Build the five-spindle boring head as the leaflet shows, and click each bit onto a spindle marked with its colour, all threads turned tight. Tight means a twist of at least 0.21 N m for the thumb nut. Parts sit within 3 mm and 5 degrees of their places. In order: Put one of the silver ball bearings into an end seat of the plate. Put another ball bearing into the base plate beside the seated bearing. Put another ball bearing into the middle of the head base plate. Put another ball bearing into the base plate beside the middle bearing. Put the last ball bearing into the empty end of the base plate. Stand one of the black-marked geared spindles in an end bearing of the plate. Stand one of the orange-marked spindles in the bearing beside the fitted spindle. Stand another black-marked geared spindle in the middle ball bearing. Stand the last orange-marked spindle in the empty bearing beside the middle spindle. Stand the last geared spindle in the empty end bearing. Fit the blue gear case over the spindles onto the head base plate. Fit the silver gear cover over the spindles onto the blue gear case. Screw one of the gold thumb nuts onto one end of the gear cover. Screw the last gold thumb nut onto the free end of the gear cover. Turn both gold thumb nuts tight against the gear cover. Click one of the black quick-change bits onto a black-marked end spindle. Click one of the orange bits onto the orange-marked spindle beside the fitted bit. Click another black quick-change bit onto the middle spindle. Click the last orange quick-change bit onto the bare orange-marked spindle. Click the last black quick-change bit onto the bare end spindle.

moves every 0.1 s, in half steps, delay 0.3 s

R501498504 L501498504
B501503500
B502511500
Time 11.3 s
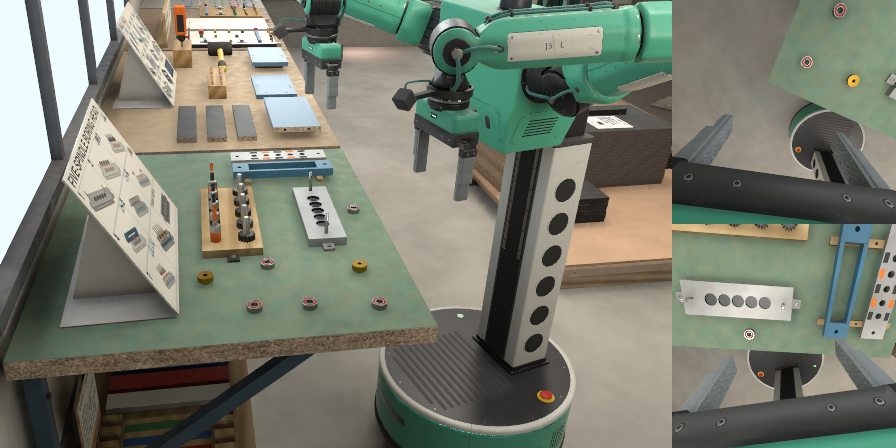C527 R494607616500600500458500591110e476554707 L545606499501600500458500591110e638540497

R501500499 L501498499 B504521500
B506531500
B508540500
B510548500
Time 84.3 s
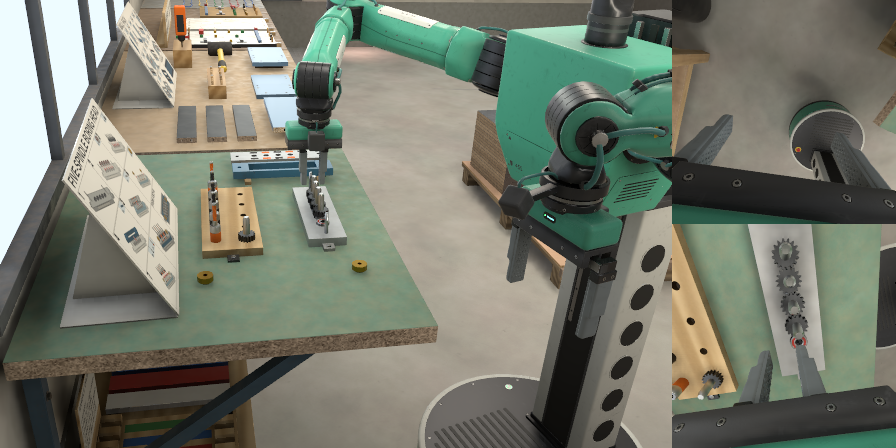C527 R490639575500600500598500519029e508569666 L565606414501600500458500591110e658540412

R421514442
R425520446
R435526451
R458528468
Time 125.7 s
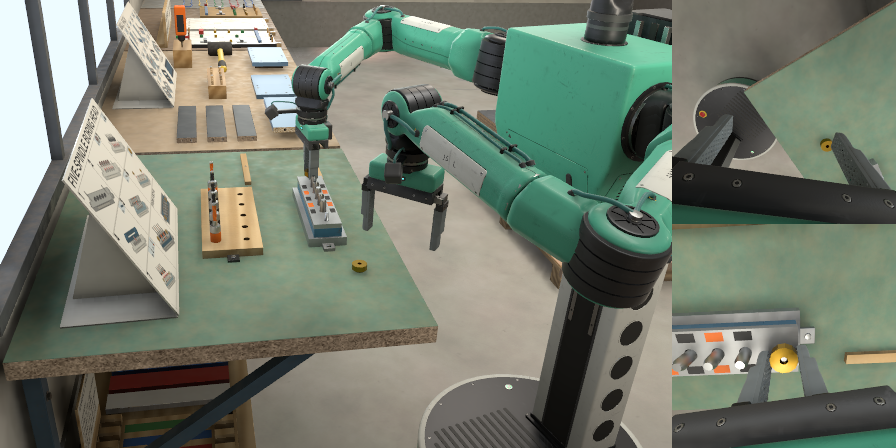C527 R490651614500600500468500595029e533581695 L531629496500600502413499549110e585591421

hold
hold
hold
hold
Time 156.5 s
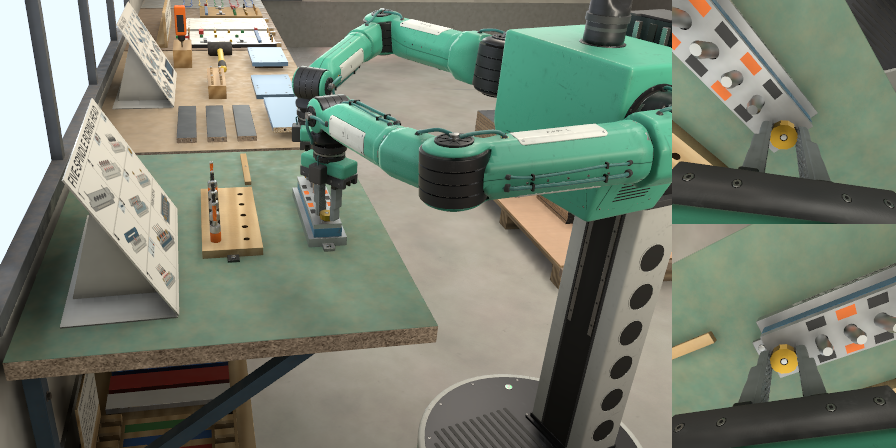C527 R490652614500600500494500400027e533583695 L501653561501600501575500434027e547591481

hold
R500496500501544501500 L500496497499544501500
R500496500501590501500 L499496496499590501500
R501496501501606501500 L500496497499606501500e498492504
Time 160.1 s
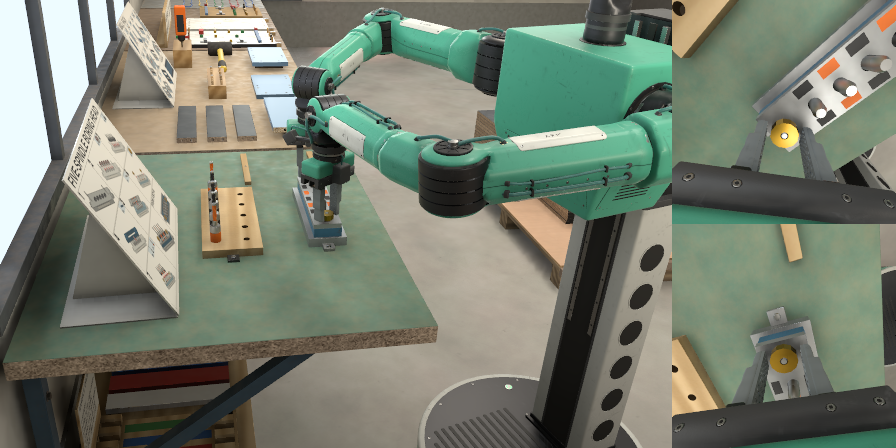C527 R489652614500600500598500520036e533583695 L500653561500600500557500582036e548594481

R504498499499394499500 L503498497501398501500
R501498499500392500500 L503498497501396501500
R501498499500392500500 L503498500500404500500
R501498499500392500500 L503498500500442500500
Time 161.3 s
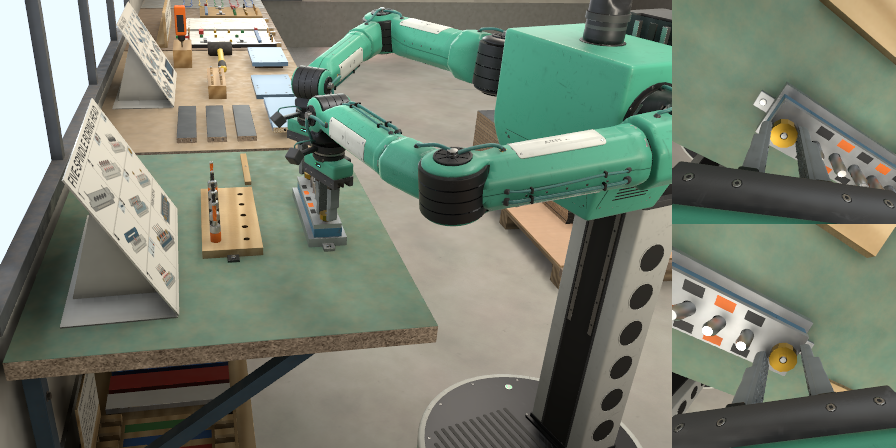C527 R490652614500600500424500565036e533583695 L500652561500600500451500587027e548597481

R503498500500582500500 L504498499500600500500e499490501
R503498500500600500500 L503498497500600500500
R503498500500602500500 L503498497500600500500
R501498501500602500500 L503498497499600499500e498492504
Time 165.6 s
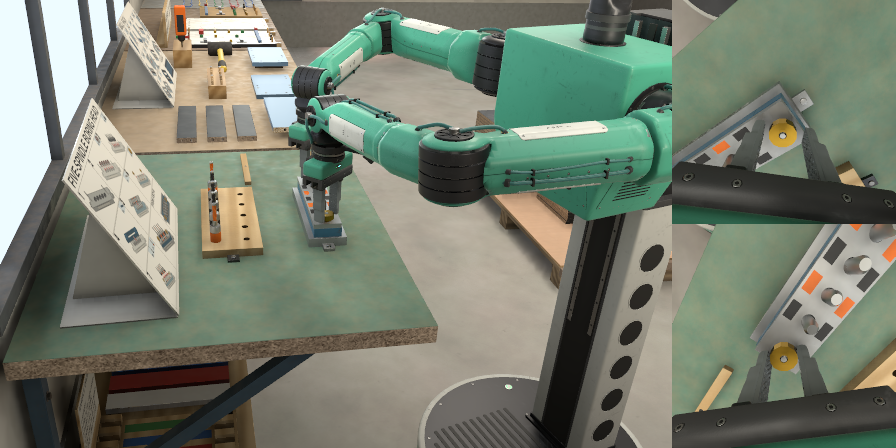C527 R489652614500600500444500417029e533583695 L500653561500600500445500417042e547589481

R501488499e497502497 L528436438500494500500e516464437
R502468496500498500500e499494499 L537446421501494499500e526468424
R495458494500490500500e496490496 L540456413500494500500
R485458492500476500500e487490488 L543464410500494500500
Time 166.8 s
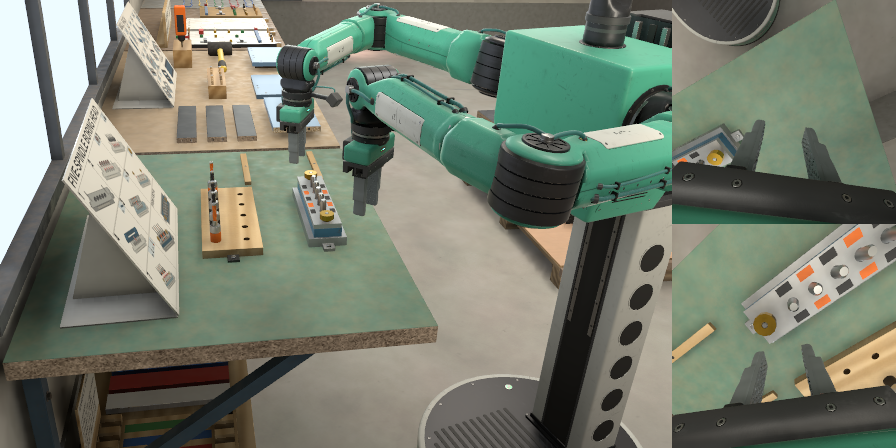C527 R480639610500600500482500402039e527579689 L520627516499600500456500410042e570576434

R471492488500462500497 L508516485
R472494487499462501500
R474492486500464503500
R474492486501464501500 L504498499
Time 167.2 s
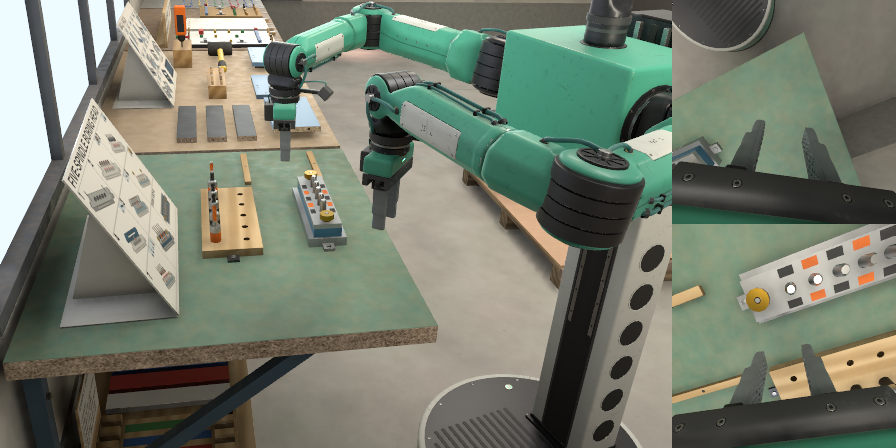C527 R474637607501600500507500400039e523579686 L525627504500600500459500409042e577576428

R474492486500462500500e479492476
R474492486500462500500e480492478
R474492486500462500497e479490473
R474496486500464500500e480492475
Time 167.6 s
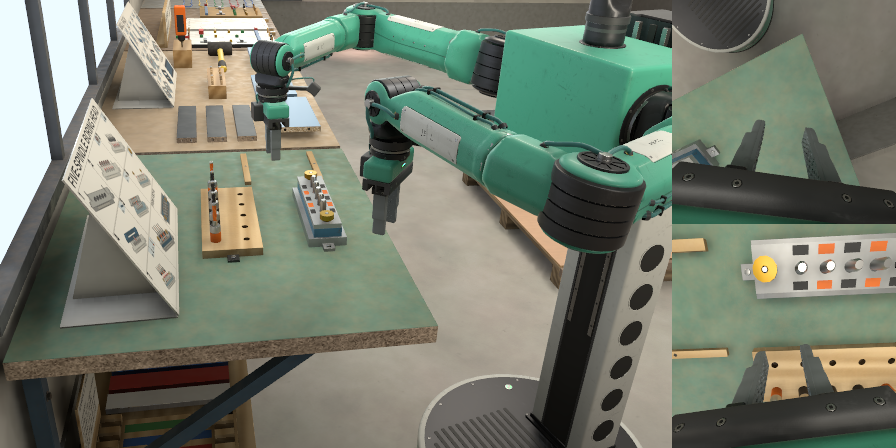C527 R468636605500600500535500406036e519578682 L525628504500600500458500409042e577577427

R473494484499464501500e479500473
R473492484499462501500
R474494486500462500500
R474494486501464501500
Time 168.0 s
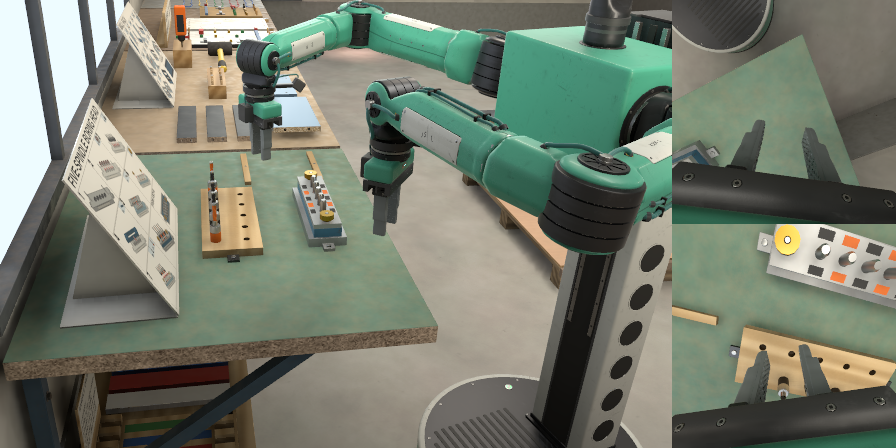C527 R461636602501600500561500421033e515576677 L525628504501600500458500409042e577577427

R474494486501464501497
R474494486500462500500
R474494486499462501500
R474496486499462501500
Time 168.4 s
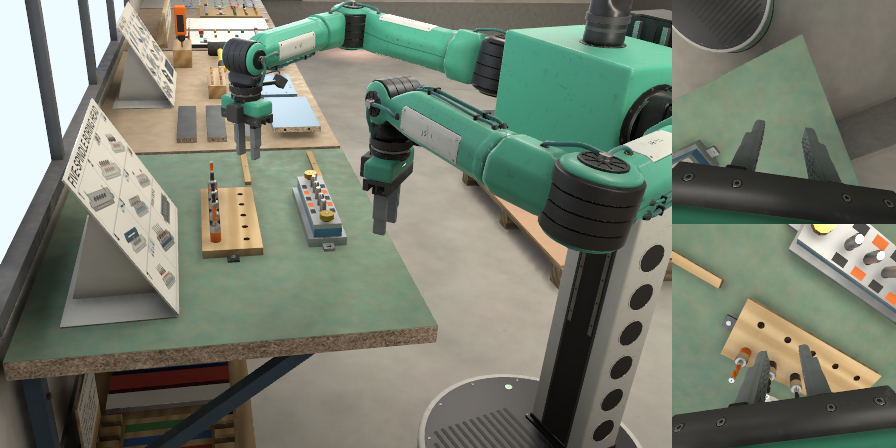C527 R454635598500600500583500444032e510576671 L525628504500600500458500409042e577577427

R474496486500462500500
R472496487500464500500
R474496486500464500500e483494469
R474498486501462501500
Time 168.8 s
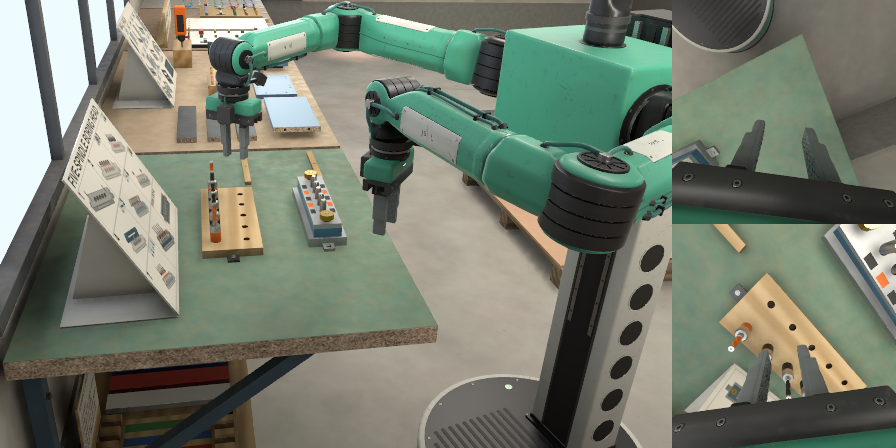C527 R448634596500600500595500467030e508576667 L525628504500600500458500409042e577577427

R474498486500462503500
R475502487500464500500
R479508489500470500500
R488516492500482500500
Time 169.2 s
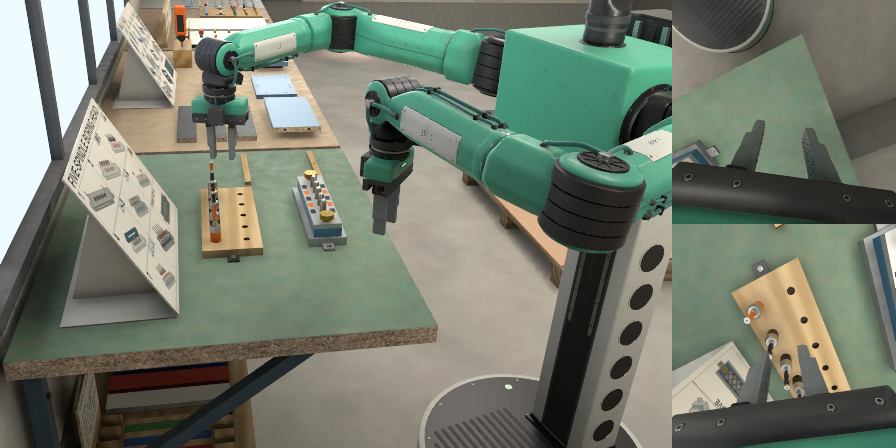C527 R441634593500600500600500496030e504575661 L525628504500600500458500409042e577577427

R496514496500492500500
R501506499
hold
hold
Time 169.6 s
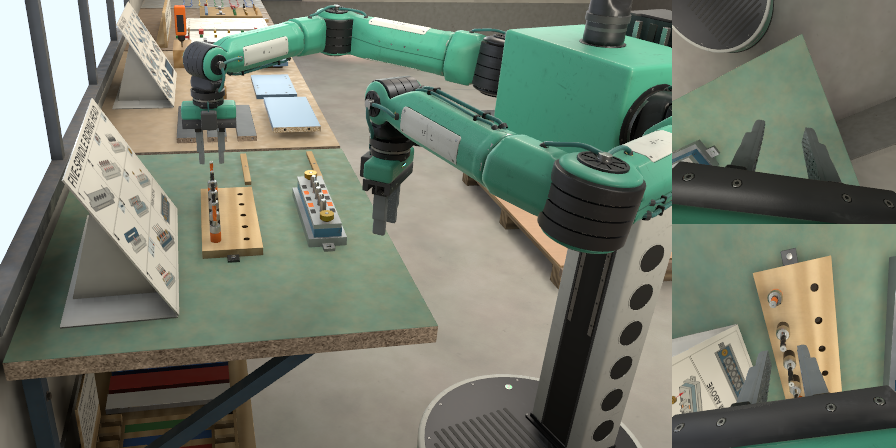C527 R436636591501600500598499517030e502576656 L525628504500600500458500409042e577577427

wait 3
R503496497
hold
hold
R504496499
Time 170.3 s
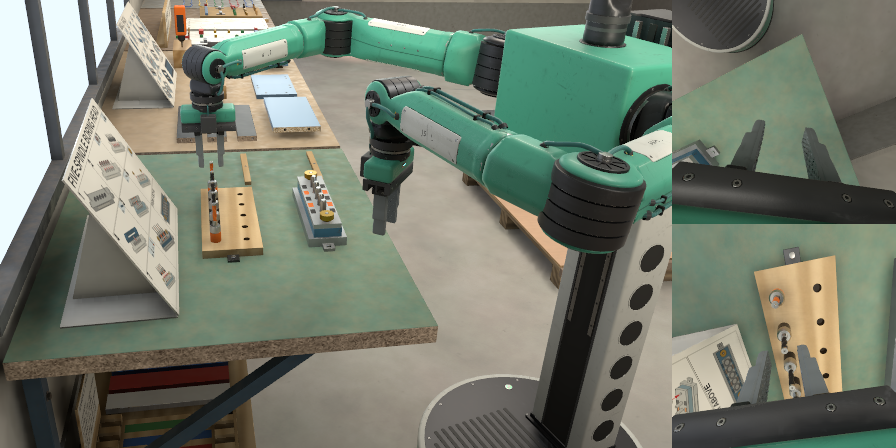C527 R436637591501600500598499519030e502577656 L525628504500600500458500409042e577577427

hold
R503500500
R503514500
R503532500
R504548499
R504558499
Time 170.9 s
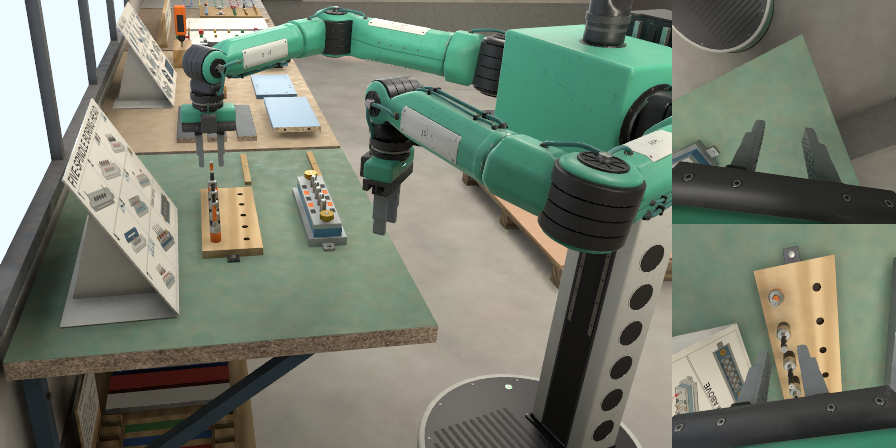C527 R436637590501600500598499518030e502577656 L525628504500600500458500409042e577577427

R501546499
R501530499
R504512499
hold
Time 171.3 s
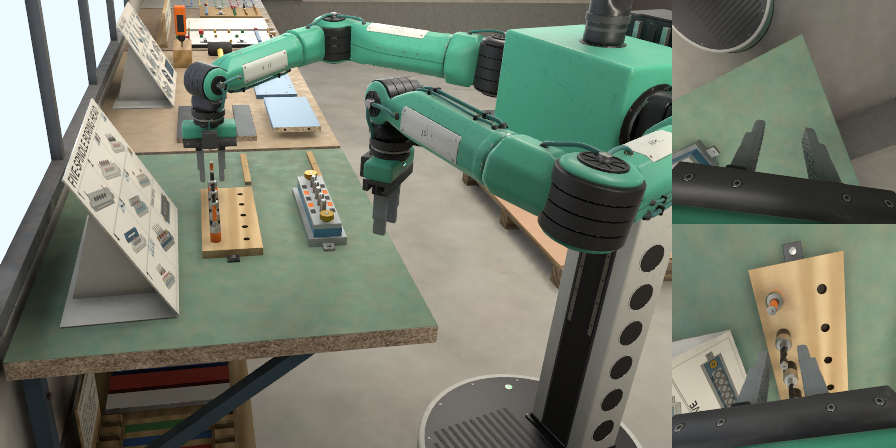C527 R436648590501600500598499518030e501581656 L525628504500600500458500409042e577577427

hold
R501496499499498501470
hold
hold
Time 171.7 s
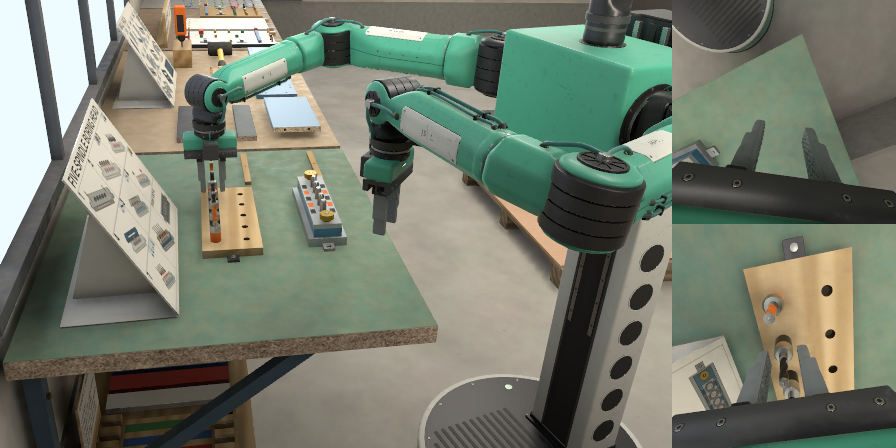C527 R436652590501600500598499518030e501583656 L525628504500600500458500409042e577577427

hold
R503494500
R503482500
R507466499
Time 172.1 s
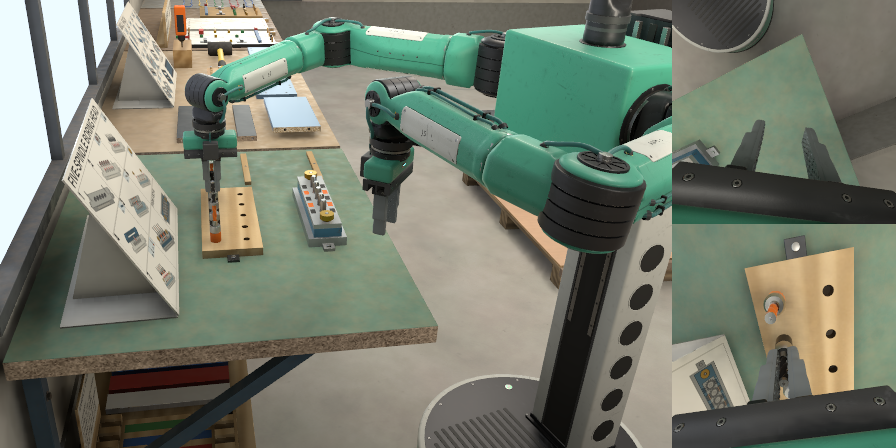C527 R436652590500600500598500519009e501583656 L525628504500600500458500409042e577577427

R525454504e508480515
R550448511e515472529
R573448518e524480545
R588454521e531488553
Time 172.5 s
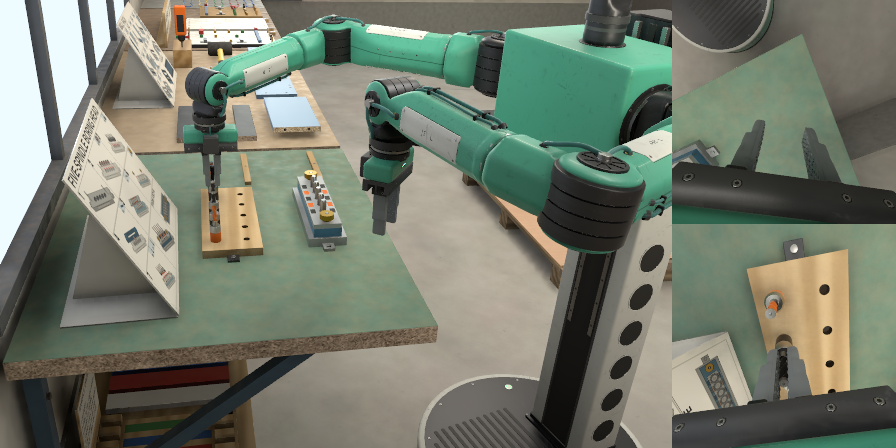C527 R437647590500600499598500519009e502582656 L525628504500600500458500409042e577577427

R595460522
R598464522501502499500
R598464522
R599466521
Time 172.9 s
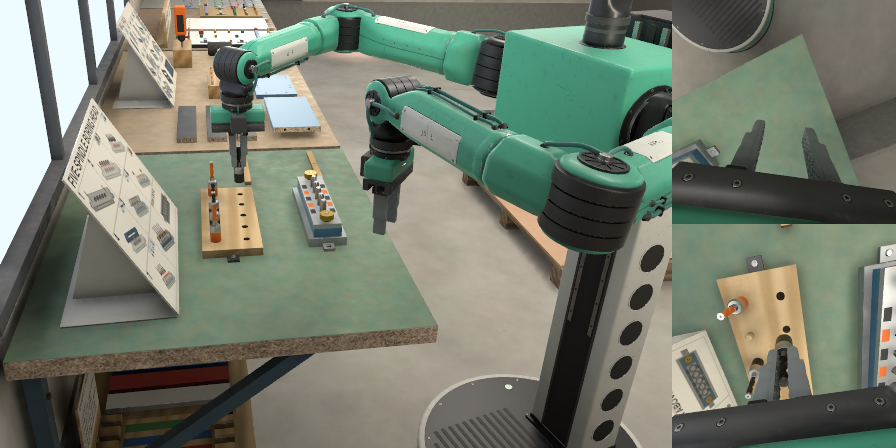C527 R453637594499600499598501519009e508577667 L525628504500600500458500409042e577577427

R599468521
R598472522
R587484519e533502534
R570494515e528502528
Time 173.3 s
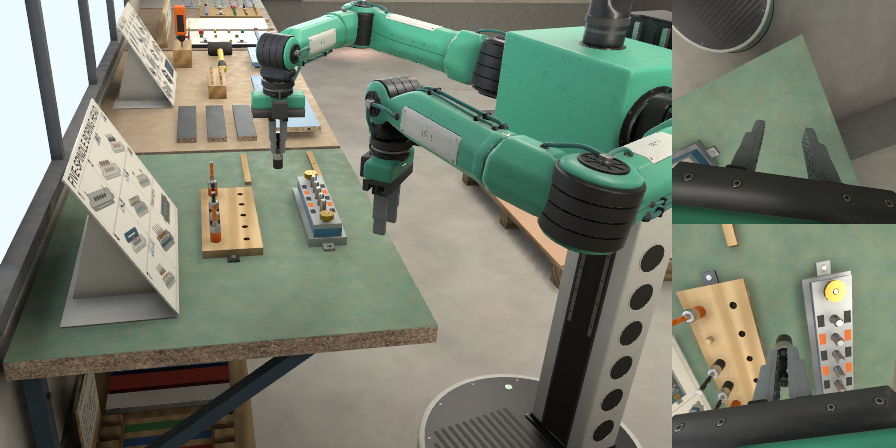C527 R474630599499600500598501519009e517576680 L525628504500600500458500409042e577577427

R542510508e513504512
R515522502e503506503
R504516499
hold
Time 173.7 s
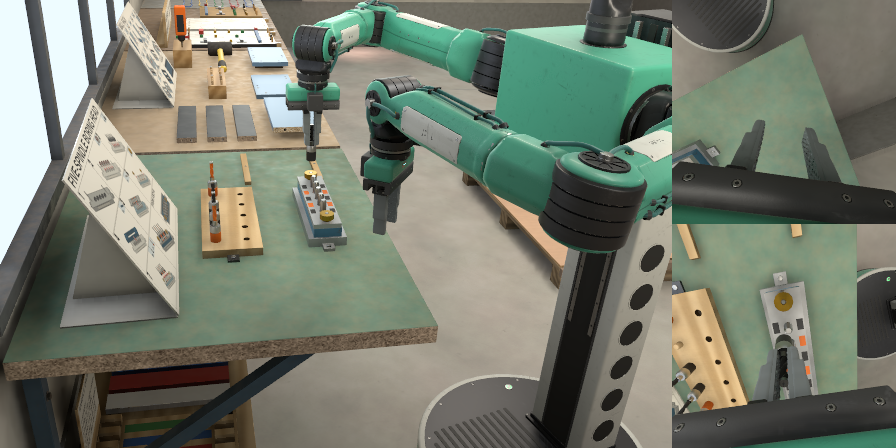C527 R491628603499600500598501519009e526577688 L525628504500600500458500409042e577577427

hold
hold
R501512499
R501528499
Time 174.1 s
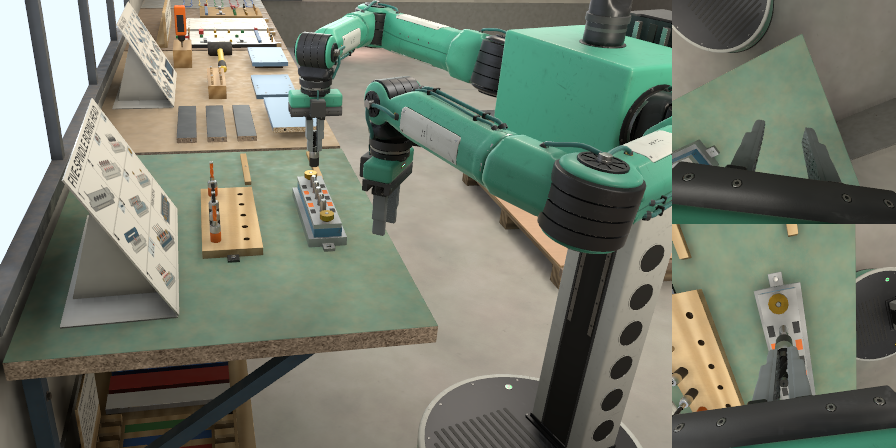C527 R492631603500600500598500519009e526578689 L525628504500600500458500409042e577577427

R501528499
R503522500
R503524500
R503526497
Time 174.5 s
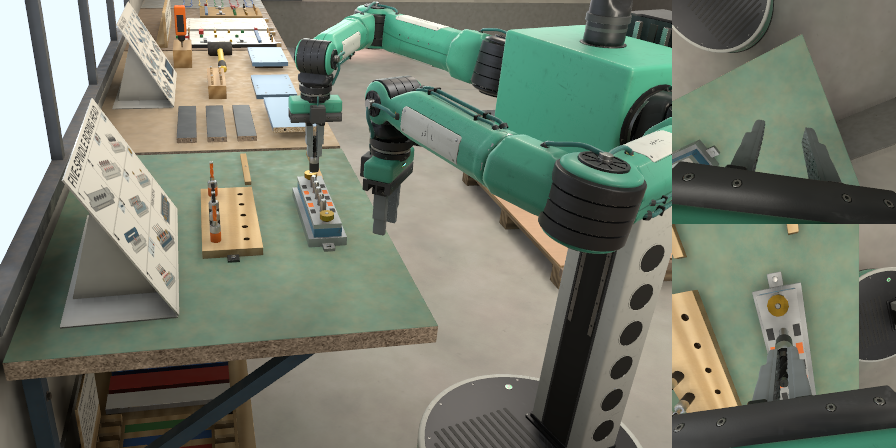C527 R492635603500600500598500519009e526579689 L525628504500600500458500409042e577577427

R501526499
R503524500
R503522500
R503524500
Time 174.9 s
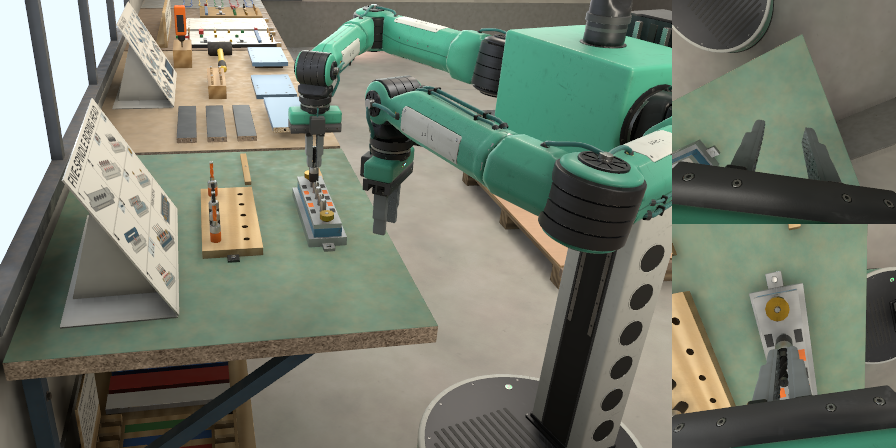C527 R492641603500600500598500519009e526580689 L525628504500600500458500409042e577577427

R503524500
R503522500
R503516500
R503506500
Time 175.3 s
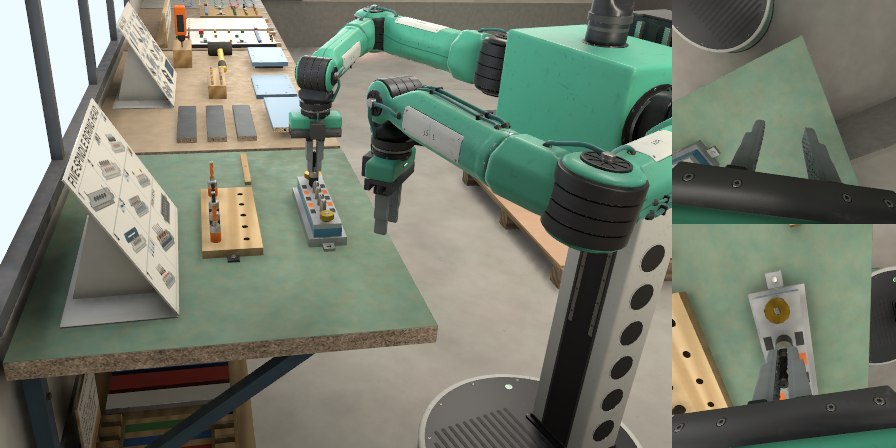C527 R492643603499600500598501518009e526581689 L526628504500600500458500409042e577577427

R503498500
R503492500
R503490500
hold
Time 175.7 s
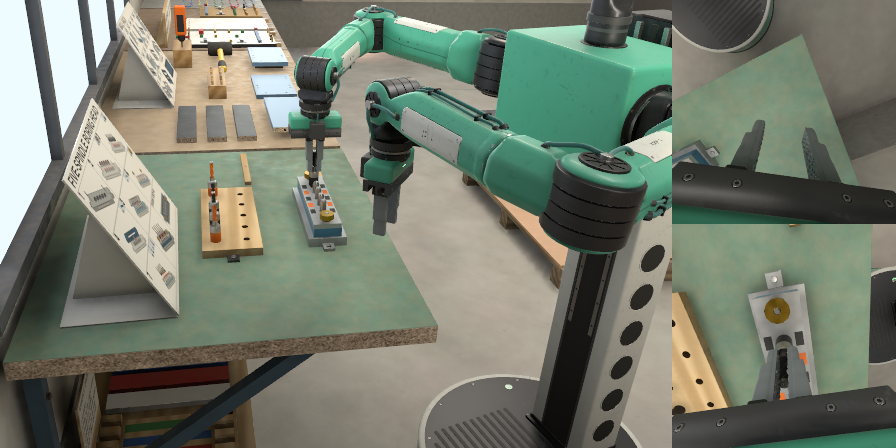C527 R492643603500600500598500519009e526581689 L525628504500600500458500409042e577577427

hold
hold
R504492499500500500514
hold
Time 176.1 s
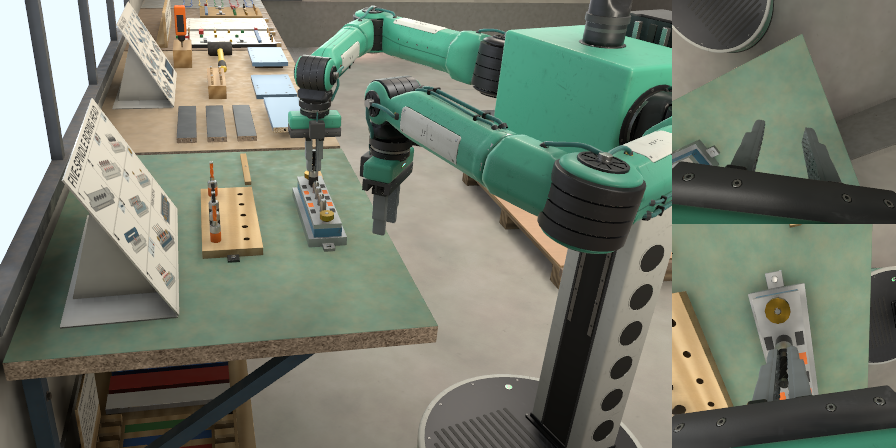C527 R491643603500600500598500519009e526581689 L525628504500600500458500409042e577577427

hold
hold
R501498499
R501484499
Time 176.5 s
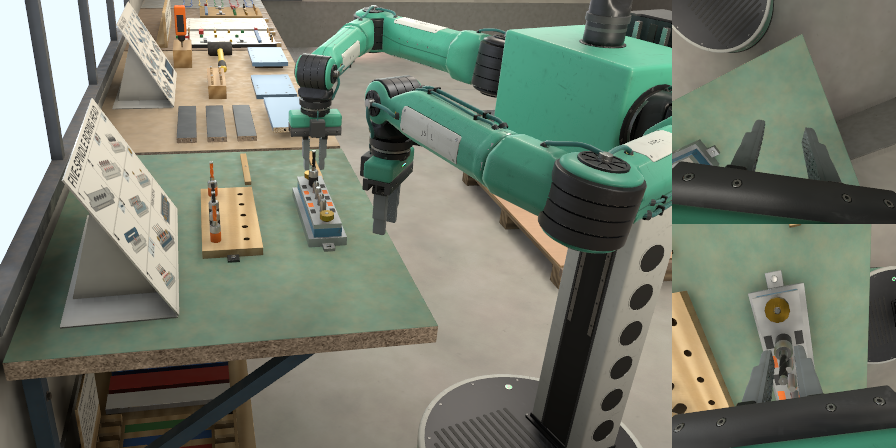C527 R492642603500600500598500519023e526581689 L525628504500600500458500409042e577577427

R503464500
R503438500e497482494
R497422500e496478496
R482424498e488480487
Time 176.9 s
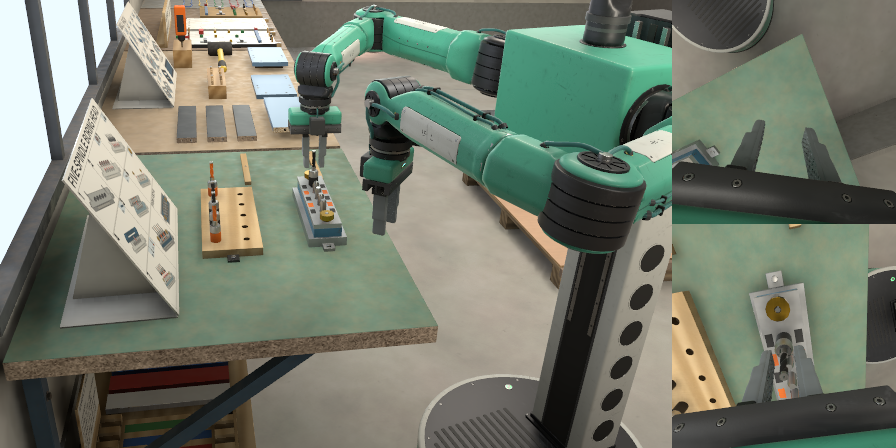C527 R492639603500600500598500519023e526580689 L525628504500600500458500409042e577577427

R462440499501500499503
R435462499
R416486500
R408506499
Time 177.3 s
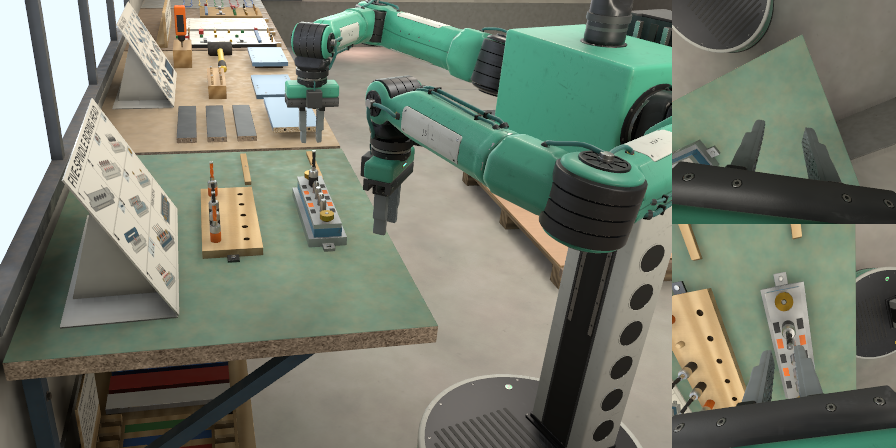C527 R488625603500600500598500518023e526577689 L525628504500600500458500409042e577577427

R408516499500498503503
R408520499e464492457
R408522499
R408524499
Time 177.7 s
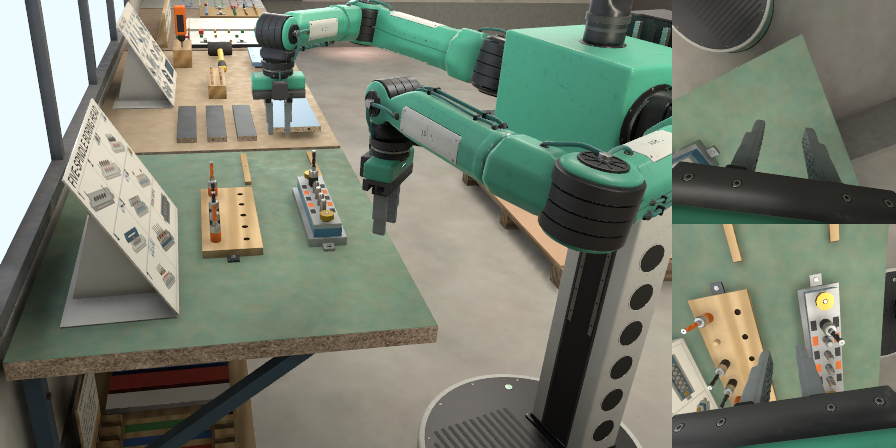C527 R469623604501600500598499519029e520575682 L525628504500600500458500409042e577577427

R408528499
R414532499
R424534499
R451532499
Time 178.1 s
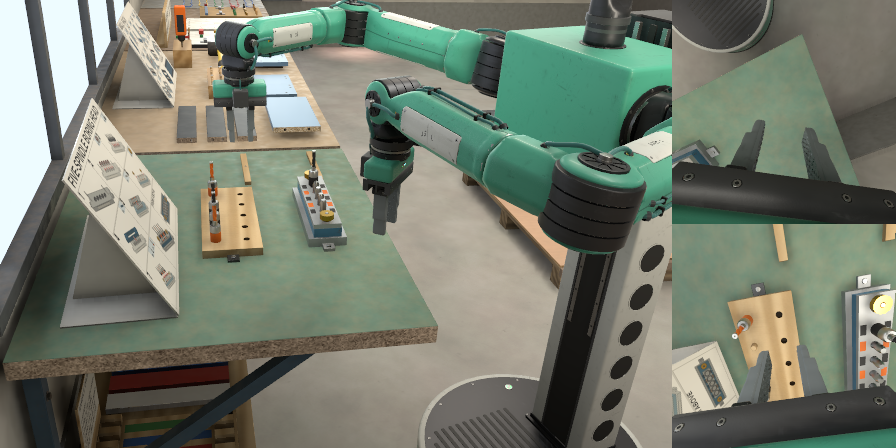C527 R449628604501600500598499519029e512574674 L525628504500600500458500409042e577577427

R479528500
R496516501
hold
hold
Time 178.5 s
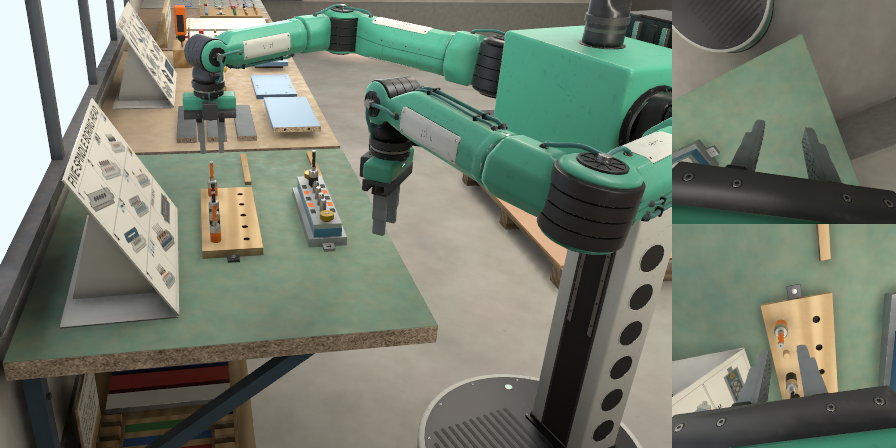C527 R434636604500600500598500519029e506577664 L525628504500600500458500409042e577577427

hold
R501514499
R501534499
R501550499
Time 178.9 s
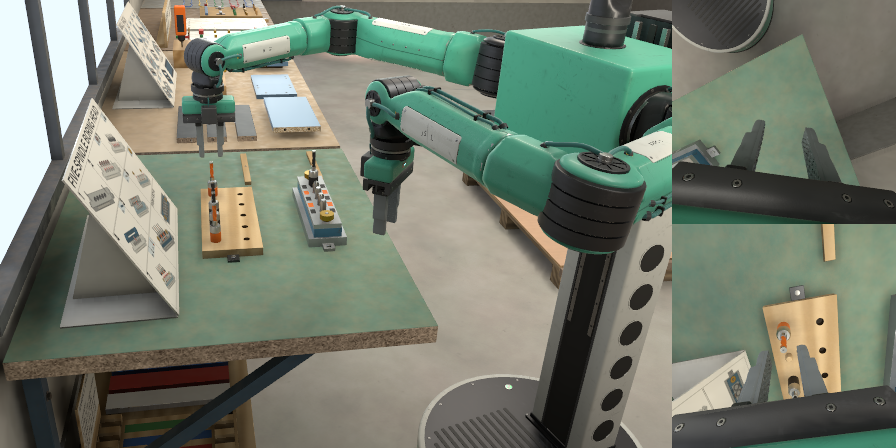C527 R434637604500600500598500519029e506578664 L525628504500600500458500409042e577577427

R504556499
R504546499
R504530499
R504512499
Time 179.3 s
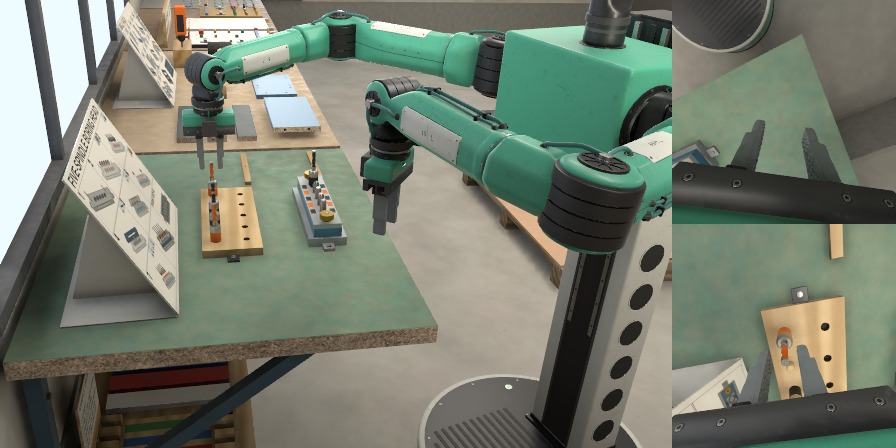C527 R434646604500600500598500519029e505580663 L525628504500600500458500409042e577577427

hold
R501496499
R501496499500500500471
hold
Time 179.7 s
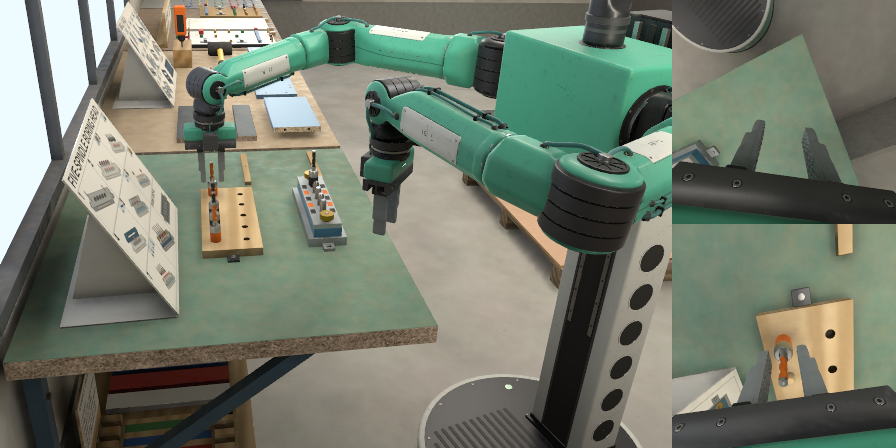C527 R434652604500600500598500519029e505583663 L525628504500600500458500409042e577577427

hold
hold
R503494500e497496494
R503480500e497486494
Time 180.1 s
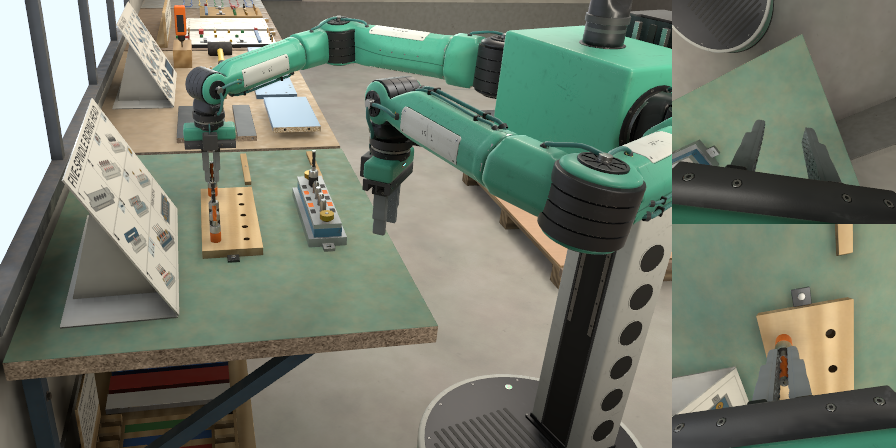C527 R434652604500600500598500519009e505583663 L525628504500600500458500409042e577577427

R506462497e500482497
R523442496e505482509 Le500500500
R546430494
R573434491
R593446490
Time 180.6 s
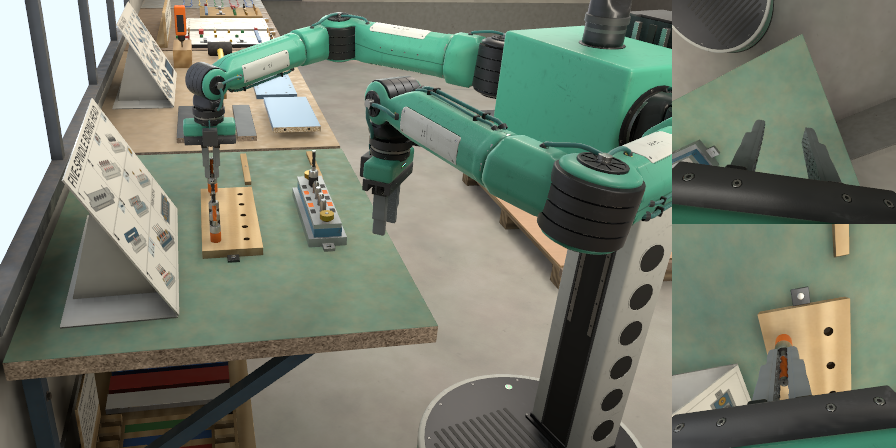C527 R434648604500600500598500519009e505580663 L525628504500600500458500409042e577578427

R600456486
R604462485
R607468485
R609470483
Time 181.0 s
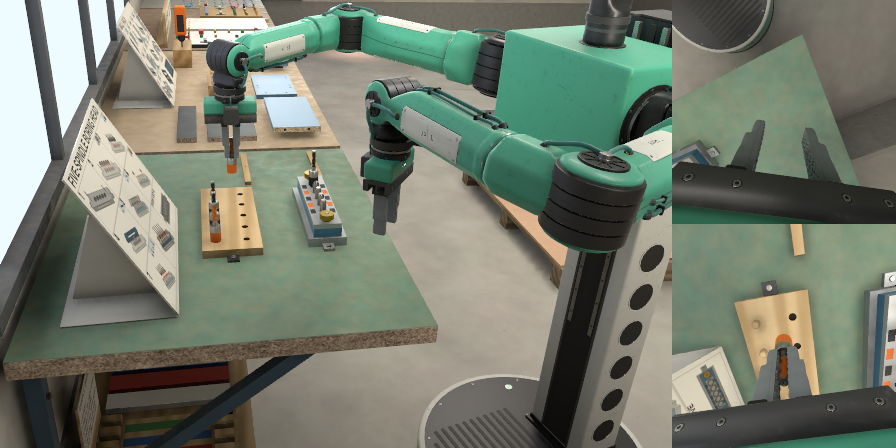C527 R448635602499600500598501519009e511577671 L525628504500600500458500409042e578577427

R610474485e521492524
R607480485e519490521
R596494487
R579508489
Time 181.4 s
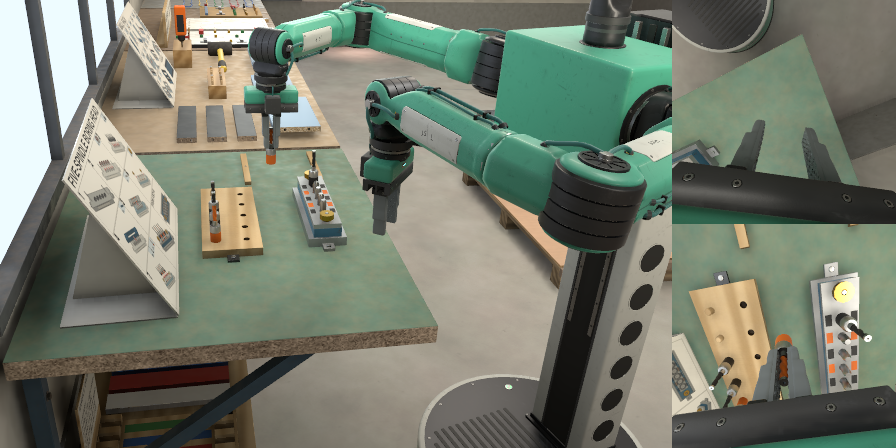C527 R471628598499600500598501519009e517576679 L525628504500600500458500409042e578577427

R547522493
R519528497
R506520497
hold
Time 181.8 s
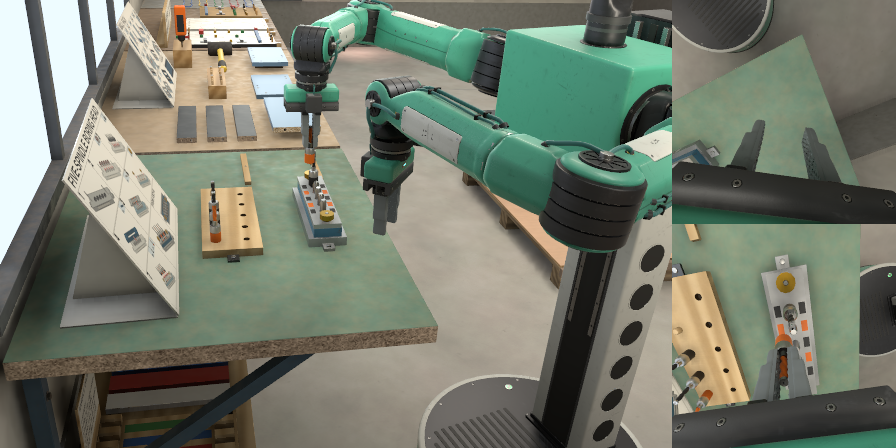C527 R492628596499600500598501519009e521576684 L525628504500600500458500409042e577577427

hold
hold
R501512499
R501526499
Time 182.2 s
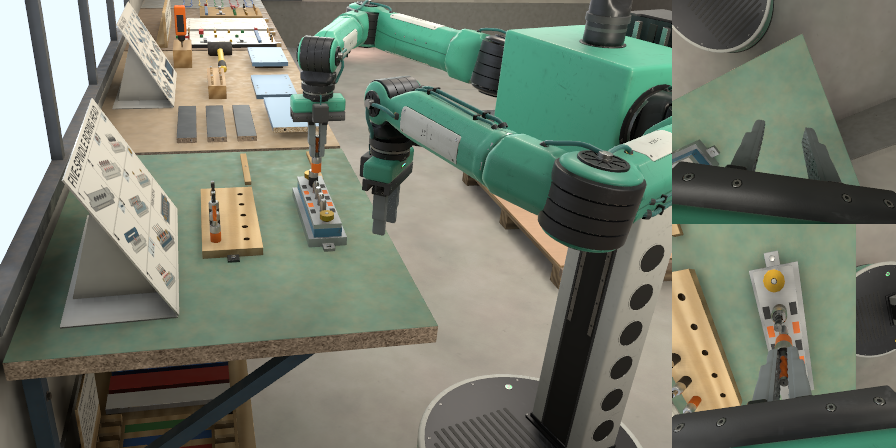C527 R493631595500600500598500519009e521577684 L525628504500600500458500409042e577577427

R503528500
R504524499
R504524499
R504526499
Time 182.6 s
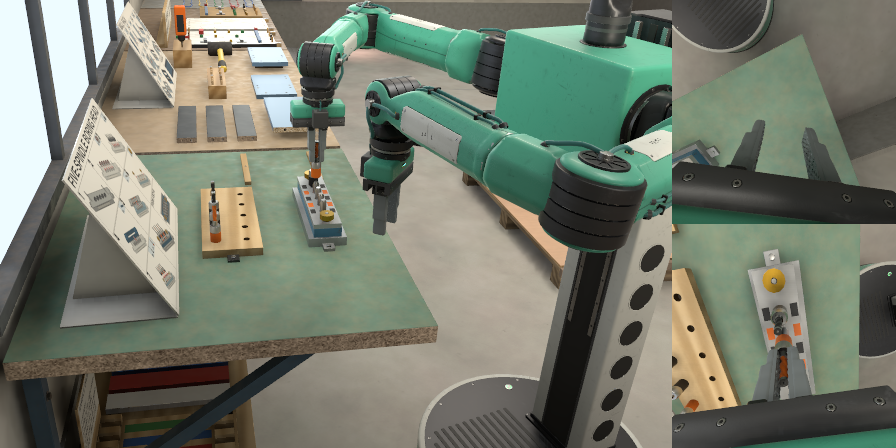C527 R493635595500600500598500519009e521578684 L525628504500600500458500409042e577577427

R501526499
R501522499
R503522500
R503526500
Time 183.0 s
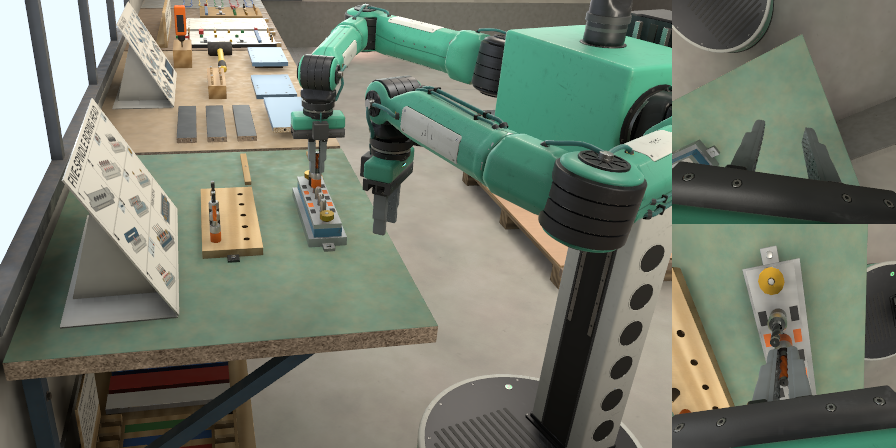C527 R493641595500600500598500519009e521579684 L525628504500600500458500409042e577577427

R503524500
R503522500
R503514500
R503506500
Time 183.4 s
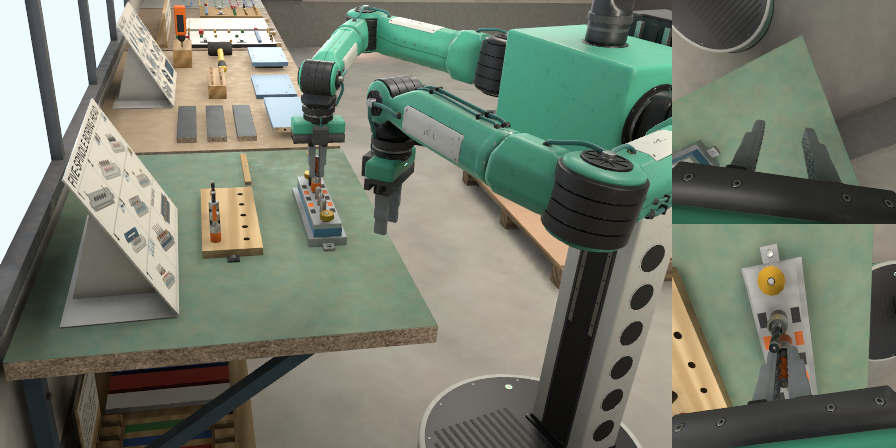C527 R493643595499600500598501519009e520580683 L526628504500600500458500409042e577577427

R503498500
R503492500
R503490500
hold
